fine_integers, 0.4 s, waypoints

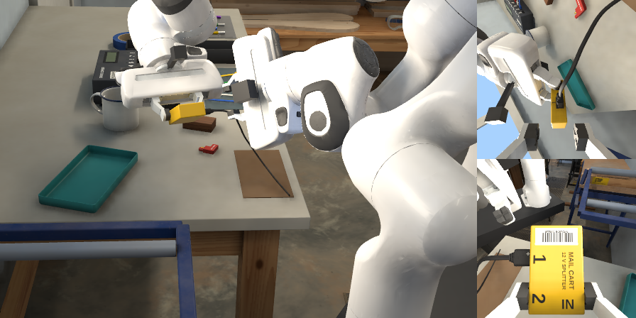R 571 129 150, -72 53 -45, 59 81 0, 50. L 466 117 196, 87 -2 -49, -46 35 -82, 36. Camera -116 1102 684, 44 -77 -47, -86 -52 4
57054,12868,14959,-6342,-19604,-3963,4986,46596,11657,19573,-12351,17958,-7443,3626

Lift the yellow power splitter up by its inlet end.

57063,12846,15359,-6340,-19406,-4040,4000,46879,11570,19373,-12358,17994,-7468,3626
